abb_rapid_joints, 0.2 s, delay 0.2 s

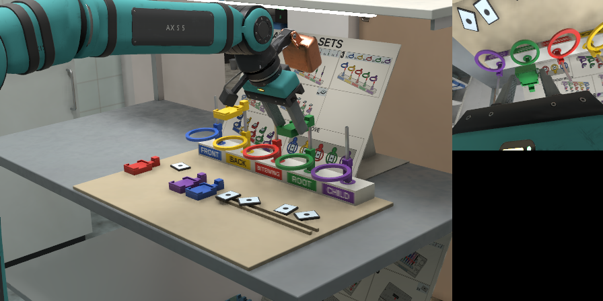R joints -27 -2 101 -4 52 8, 676 295 148, 46 17 -87, -35 94 0, 48. Camera 92 -961 545, 32 90 -31, 94 -35 -4
MoveAbsJ [-26.6,-2.3,101.3,-3.9,51.7,7.5], vmax, fine, tool0;
g_MoveTo 47.7;

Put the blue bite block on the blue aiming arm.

MoveAbsJ [-27.3,-6.7,104.2,-4.7,53.7,8.3], vmax, fine, tool0;
